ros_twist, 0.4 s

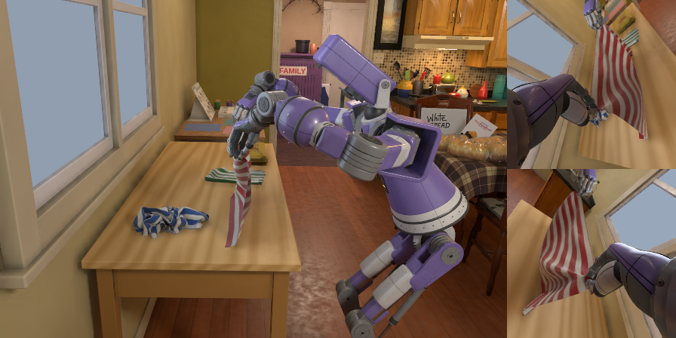R 545 -301 1103, 29 0 -96, 44 89 14, 0, tips 16 43 121, 21 57 124, 4 58 124, -12 56 122. L 541 159 1103, 30 0 -96, -42 90 -13, 0, tips 15 -45 121, 21 -57 125, 4 -52 123, -13 -51 121. Base. Camera 517 1385 1450, -1 -95 -30, -100 1 2

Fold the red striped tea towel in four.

right_twist: {linear: {x: -0.100, y: -0.002, z: -0.074}, angular: {x: 0.00, y: 0.22, z: -0.01}}
right_gripper: {position: 0.000}
right_thumb: {thumb_x: 0.000, thumb_y: 0.000, thumb_z: 0.000}
right_index: {index_x: 0.000, index_y: 0.000, index_z: 0.000}
right_middle: {middle_x: 0.000, middle_y: 0.000, middle_z: 0.000}
right_ring: {ring_x: 0.000, ring_y: 0.000, ring_z: 0.000}
left_twist: {linear: {x: -0.102, y: -0.001, z: -0.076}, angular: {x: 0.00, y: 0.23, z: -0.02}}
left_gripper: {position: 0.000}
left_thumb: {thumb_x: 0.000, thumb_y: 0.000, thumb_z: 0.000}
left_index: {index_x: 0.000, index_y: 0.000, index_z: 0.000}
left_middle: {middle_x: 0.000, middle_y: 0.000, middle_z: 0.000}
left_ring: {ring_x: 0.000, ring_y: 0.000, ring_z: 0.000}
cmd_vel: {linear: {x: 0.000, y: 0.000}, angular: {z: 0.000}}
